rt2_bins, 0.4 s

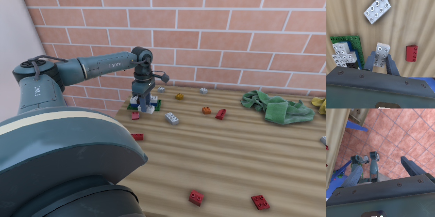R 330 -301 278, 0 0 -100, 0 -100 0, 110. L 353 567 71, 0 -1 -100, -84 -55 1, 30. Base. Head 54 34. Camera 81 71 445, 49 67 -57, 81 -59 0

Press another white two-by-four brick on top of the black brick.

0 128 128 128 128 128 128 0 139 199 138 129 127 168 255 128 128 128 128 128
